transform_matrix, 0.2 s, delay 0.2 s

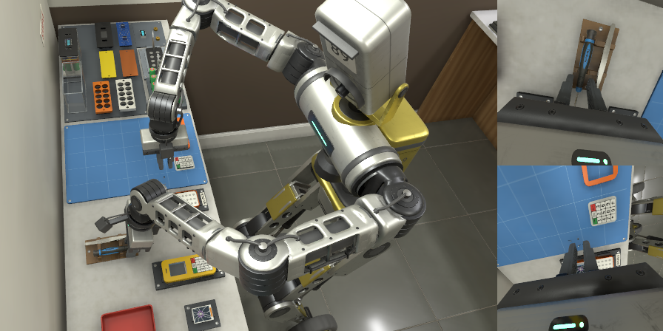R 419 -180 62, 0 0 -100, -100 9 0, 13. L 551 10 20, 26 -3 -97, -10 -99 0, 26. Base. Camera 572 534 1006, -30 -54 -78, -93 34 12
right matrix: -0.088 -0.996 -0.005 0.419 -0.996 0.088 0.003 -0.180 -0.003 0.005 -1.000 0.062; gripper: 0.013
left matrix: 0.961 -0.101 0.257 0.551 -0.097 -0.995 -0.028 0.010 0.259 0.002 -0.966 0.020; gripper: 0.026
base: 0.000 0.000 0.000

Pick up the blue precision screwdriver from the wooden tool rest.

right matrix: -0.088 -0.996 -0.006 0.419 -0.996 0.088 0.002 -0.180 -0.002 0.006 -1.000 0.061
left matrix: 0.961 -0.098 0.257 0.551 -0.094 -0.995 -0.027 0.010 0.259 0.002 -0.966 0.020; gripper: 0.000
